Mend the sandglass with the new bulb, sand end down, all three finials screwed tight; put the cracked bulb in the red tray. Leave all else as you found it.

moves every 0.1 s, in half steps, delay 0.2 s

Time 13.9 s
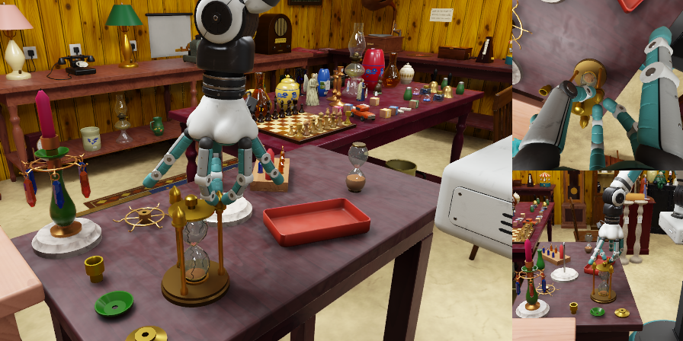C522 R488571396493600498503498400021t500481646i606465636m511515646r489515646l397467638e565439378

R504498500494602499500i506498494r500501500
R504498502494600499500
R502498501494600499500l497499497
R503498499492600498500
R503498499492600498500
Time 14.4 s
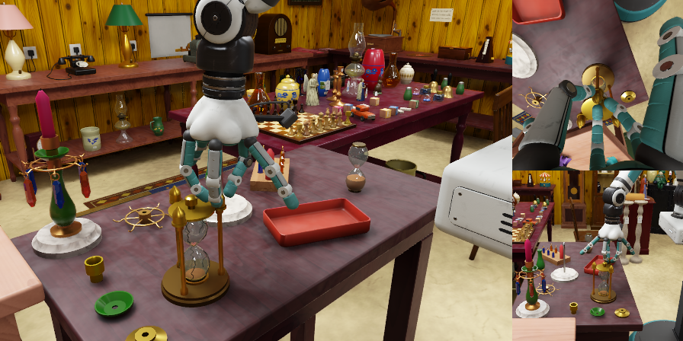C522 R488571396493600499420494441023t500480646i612464630m511516647r488516647l389464631e565439378

R502498501495602497500
R502498501495602497500
R503498499494600499500
R504498500494600499500
R504498500494602499500
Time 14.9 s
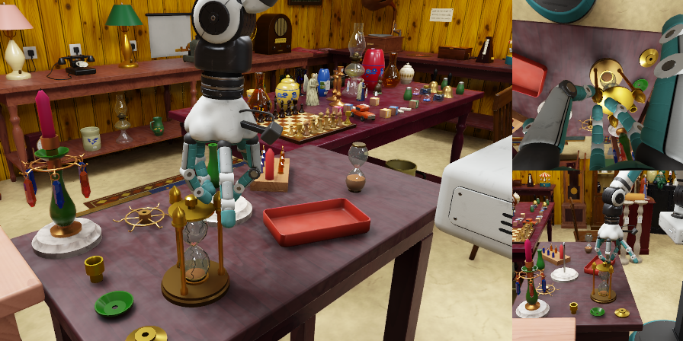C522 R488571396494600499406495533023t500480646i612463629m511516647r488516647l389464631e565439378

R503498499494602499500
R503496499494600499500
R502498501494600499500
R502498501495600497500
R503498499495600497500
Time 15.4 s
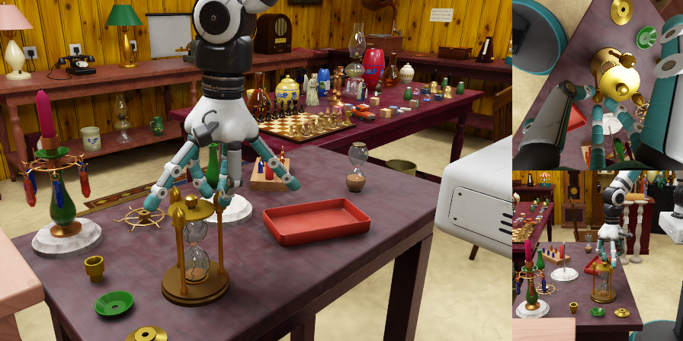C522 R488571396494600499474500596023t500480646i612463629m511516647r488516647l389464631e565439378

R503498499494602499500
R504498500496602500500
R504498500496600500500
R503498499494600499500
R503498499494602499500
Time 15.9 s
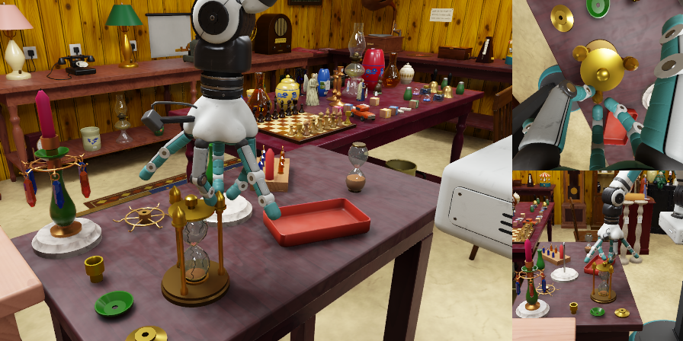C522 R488571396494600499564504576023t500480646i612463629m511516647r488516647l389464631e565439378

R502498501495602497500
R503498499496590498500
R503504499498564499500
R503506499498536499500
R502502501497516501500
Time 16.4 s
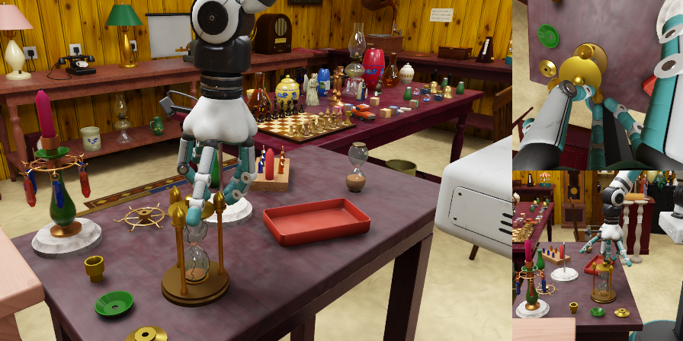C522 R488571396495600499600505497023t500480646i612463629m511516647r488516647l389464631e564439378

R502498501499504502500
hold
hold
R503498499500498500500t500502500m498497500r502498500
Rt500504500m497495500r503496500
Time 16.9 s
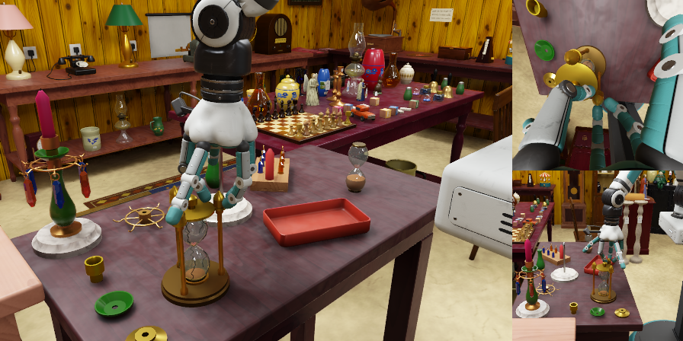C522 R488572396495600499599505486023t500480646i612463629m511516647r488516647l389464631e564439378

R504498500500498500500
Rt500504500m496495499r503496500
R502498501500498500500t500501500m499500499r503496500
R502498501500494500500t500504498i499500501m497496497r502497498l499499499
R503498499502474501500t500508495i497501503m494492495r504494495l502500501
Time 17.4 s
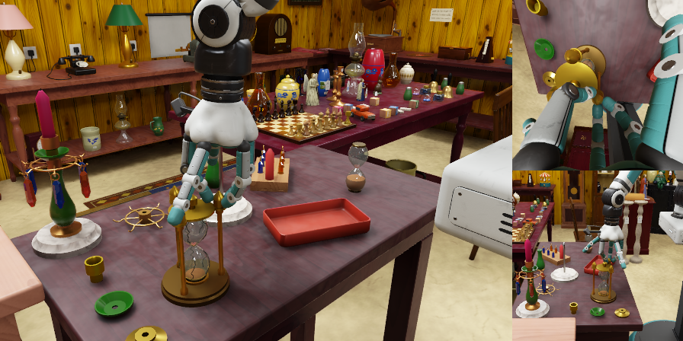C522 R489572396495600499599505487015t500484647i612463629m509512648r491513647l389464631e564439378

R503498499504448502500t500509494i495502505m494491494r505493494l505502505
R503498499504422502500t500509495i494502505l506502505
R503496499505404503500t500511494i494502505m493490493r507492494l506502505
R503496499506398501500t500512493i494502505m492489493r507491494l506502505
R503496499506396501500i494502504l506502505
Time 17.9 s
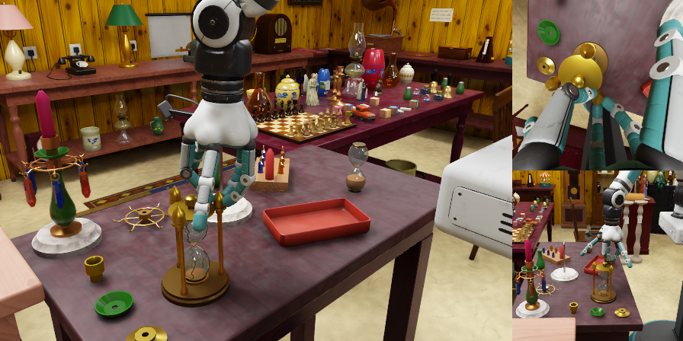C522 R488572396495600499594505534013t500485646i607465634m508512647r491511646l394465635e564439378

R503496499504396502500i494502504l506502504
R503496499504396502500i494502504l502501502
R503496499506396501500t500511494i493502504l501500501
R503496499506396501500i493502504l502501501
R503496499505398503500i493502504l501500501
